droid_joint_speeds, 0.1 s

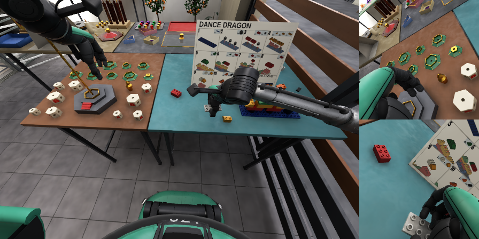R joints 75 49 -73 127 40 -85 72, 478 -98 857, 0 0 -100, 100 3 0, 16, tips 17 25 107, 17 66 108, 6 45 65, -10 42 58, -22 41 53. L joints 106 73 -79 121 66 -86 62, 513 286 1000, 0 0 -100, -96 -27 0, 60, tips 15 -9 125, 23 -84 126, 6 -84 125, -10 -41 66, -22 -39 60. Torso joints 191. Base. Head 3 44. Camera 162 4 1225, 57 4 -82, 5 -100 -1

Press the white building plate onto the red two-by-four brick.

[0.02, 0.77, 0.20, 0.08, 0.40, 0.45, -0.42, 0.99, 0.000, 0.000, 0.000, 0.000, 0.000, 0.000, 0.000, 0.000, 0.000, 0.003, 0.010, -0.010, 0.000, 0.000, 0.000, 0.01, 0.00, 0.01, 0.00, 0.01, -0.01, -0.01, 0.38, 0.000, 0.000, 0.000, 0.000, 0.000, 0.000, 0.000, 0.000, 0.000, 0.000, 0.000, 0.000, 0.000, 0.000, 0.000, -0.006, 0.000, 0.000, 0.00, 0.00, 0.00]
